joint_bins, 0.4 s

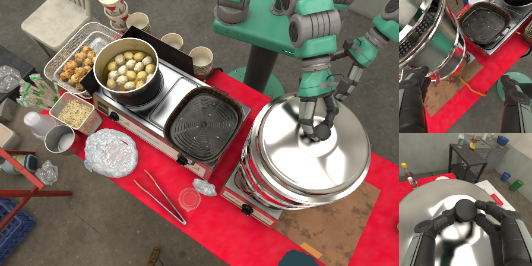R joints -5 12 -14 7 28 19 66, 750 241 544, 66 47 -59, 71 -64 29, 17, tips 0 -17 145, 12 24 145, -12 10 147. L joints 14 -3 15 27 -3 19 16, 497 258 413, 48 -34 -81, -80 -54 -24, 126, tips 0 75 145, 12 -74 147, -12 -74 147. Camera 1058 78 1135, -31 -17 -94, -40 92 -4

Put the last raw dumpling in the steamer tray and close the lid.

126 126 128 132 133 125 123 4 128 128 128 128 128 128 128 128 128 128 128 128 128 128 128 128 255 128 128 128 128 128 128 128 128 128
